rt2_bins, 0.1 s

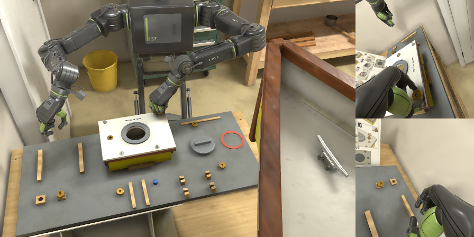R 587 -417 189, 0 0 -100, 66 -75 0, 10, tips 17 29 107, 17 65 108, 6 43 74, -10 40 66, -21 39 59. L 450 -42 133, 2 0 -100, -39 92 0, 10, tips 16 -29 124, 15 -64 126, 6 -44 64, -10 -42 56, -22 -41 52. Base. Camera 1475 -73 1095, -71 7 -70, 9 100 1

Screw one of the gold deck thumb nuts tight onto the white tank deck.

0 128 128 128 128 128 128 228 128 128 128 128 128 128 128 128 128 128 128 128 128 128 128 128 128 128 128 128 101 255 128 128 128 128 128 128 128 128 128 128 127 127 128 128 128 128 128 128
